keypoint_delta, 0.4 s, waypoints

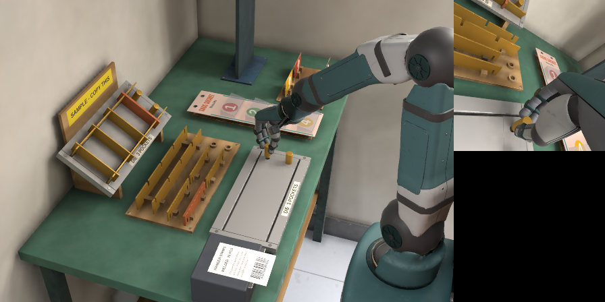R 96 870 1103, 0 100 0, -56 0 83, 10, tips 15 35 125, 21 60 125, 4 60 125. Camera 926, 0 63 78, 100 0 0

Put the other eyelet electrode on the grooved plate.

R500511499494501510505501493t500507498i500496499m500497499
